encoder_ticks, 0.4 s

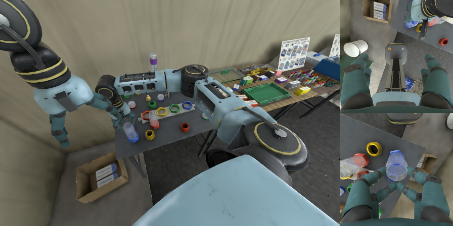R joints 86 27 -90 86 86 -87 -31, 513 -89 165, 1 0 -100, 0 100 0, 34, tips 19 -24 131, 19 26 131, -19 6 126, -19 -5 125. L joints 114 17 -82 96 -65 101 -7, 382 0 384, 0 0 -100, 0 -100 0, 112, tips 19 66 131, 19 -66 131, -19 -66 131, -19 66 131. Torso joints 713. Base. Camera 116 -49 630, 51 -41 -76, -63 -78 0
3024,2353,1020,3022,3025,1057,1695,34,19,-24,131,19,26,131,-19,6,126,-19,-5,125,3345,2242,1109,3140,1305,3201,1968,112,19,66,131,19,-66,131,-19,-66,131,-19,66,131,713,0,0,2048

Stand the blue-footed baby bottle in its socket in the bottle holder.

3076,2551,1058,3328,3085,992,1801,19,19,-5,125,19,-3,120,-19,-1,122,-19,2,121,3347,2241,1111,3137,1306,3203,1966,112,19,66,131,19,-66,131,-19,-66,131,-19,66,131,711,0,0,2048
